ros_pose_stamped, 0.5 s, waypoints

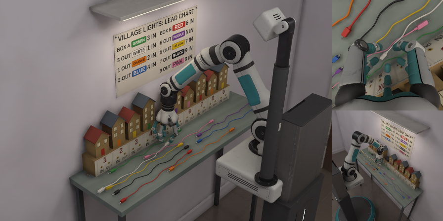R 532 116 921, -3 12 -99, 100 -4 -4, 50, tips 0 -34 146, 31 -10 146, 19 27 146, -19 27 146, -31 -10 146. Base. Camera -800 1597 2229, 58 -64 -50, -74 -67 1
pose: {position: {x: 0.5316, y: 0.1156, z: 0.9207}, orientation: {x: -0.721, y: -0.690, z: -0.029, w: 0.054}}
gripper: {position: 0.0505}
thumb: {thumb_x: 0.0000, thumb_y: -0.0336, thumb_z: 0.1464}
index: {index_x: 0.0311, index_y: -0.0103, index_z: 0.1462}
middle: {middle_x: 0.0195, middle_y: 0.0269, middle_z: 0.1461}
ring: {ring_x: -0.0194, ring_y: 0.0266, ring_z: 0.1463}
little: {little_x: -0.0313, little_y: -0.0101, little_z: 0.1464}
base: {forward: 0.0000, left: 0.0000, turn_left: 0.000}

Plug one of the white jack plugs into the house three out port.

pose: {position: {x: 0.5403, y: 0.1090, z: 0.8863}, orientation: {x: -0.743, y: -0.667, z: -0.033, w: 0.054}}
gripper: {position: 0.0403}
thumb: {thumb_x: 0.0000, thumb_y: -0.0286, thumb_z: 0.1464}
index: {index_x: 0.0259, index_y: -0.0084, index_z: 0.1458}
middle: {middle_x: 0.0162, middle_y: 0.0225, middle_z: 0.1456}
ring: {ring_x: -0.0160, ring_y: 0.0217, ring_z: 0.1458}
little: {little_x: -0.0255, little_y: -0.0083, little_z: 0.1460}
base: {forward: 0.0001, left: 0.0001, turn_left: 0.000}
